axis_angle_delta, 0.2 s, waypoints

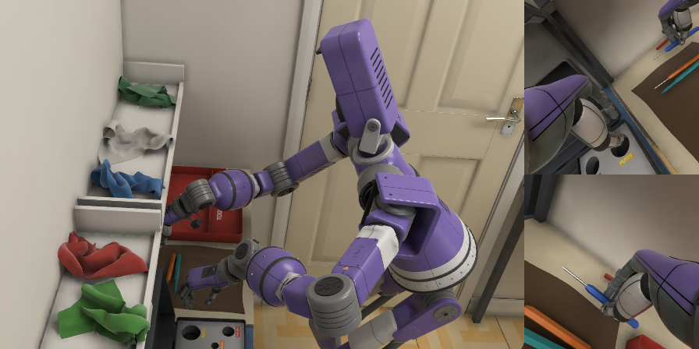R 649 -55 58, 12 -2 -99, 99 3 12, 8, tips 15 33 125, 21 56 125, 4 55 126, -12 52 122. L 502 206 123, 8 -1 -100, -99 13 -8, 23, tips 15 -28 124, 21 -66 126, 4 -66 125, -12 -66 122. Base. Camera 472 1266 1305, -7 -80 -59, -100 1 9

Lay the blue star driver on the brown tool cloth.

right position: -4.0 3.4 -0.1; rotation: -0.22 -0.90 0.38 3.4; gripper: 0.0; thumb: 0.0 1.4 -0.4; index: 0.0 -0.8 -0.3; middle: 0.1 -0.3 -0.1; ring: 0.0 -0.1 -0.1
left position: 0.0 0.0 -0.1; gripper: 2.4; thumb: 0.0 0.0 0.0; index: 0.0 0.0 0.0; ring: 0.0 0.0 0.1
base: 0.0 0.1 0.0
